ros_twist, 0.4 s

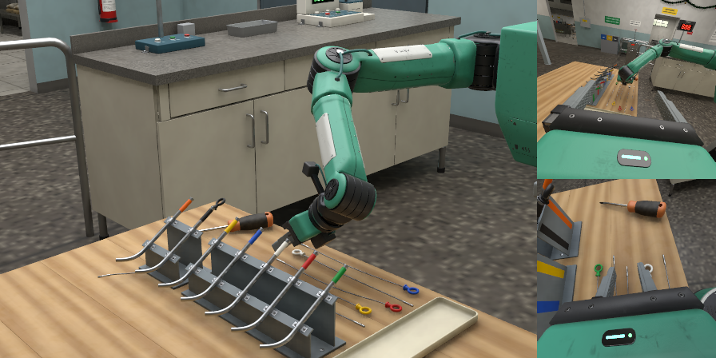R 690 -219 868, 10 -74 -66, -99 -14 0, 40. L 602 291 1124, 21 -98 -7, -98 -20 -3, 110. Camera 1505 825 1492, -56 -75 -35, -80 60 -2

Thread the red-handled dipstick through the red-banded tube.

right_twist: {linear: {x: 0.005, y: -0.001, z: -0.009}, angular: {x: 0.00, y: 0.00, z: 0.00}}
right_gripper: {position: 0.040}
left_twist: {linear: {x: 0.000, y: 0.000, z: 0.000}, angular: {x: 0.00, y: 0.00, z: 0.00}}
left_gripper: {position: 0.110}
